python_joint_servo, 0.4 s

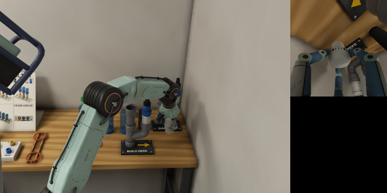R joints 26 18 80 16 50 -69, 577 -226 116, 36 -4 -93, 75 61 26, 52, tips 0 -34 146, 30 18 147, -28 16 146. Torso joints 85. Base. Camera -528 -415 896, 83 24 -50, 30 -95 4
arm.servo_j([0.448, 0.315, 1.399, 0.272, 0.880, -1.207])
arm.gripper.move(0.052)
arm.move_thumb(0.000, -0.034, 0.146)
arm.move_index(0.030, 0.018, 0.147)
arm.move_middle(-0.028, 0.016, 0.146)
torso.move(0.085)
base.move(0.000, 0.000, 0.000)

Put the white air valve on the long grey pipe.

arm.servo_j([0.465, 0.281, 1.177, 0.248, 1.135, -1.173])
arm.gripper.move(0.037)
arm.move_thumb(0.000, -0.023, 0.143)
arm.move_index(0.016, 0.009, 0.142)
arm.move_middle(-0.016, 0.009, 0.142)
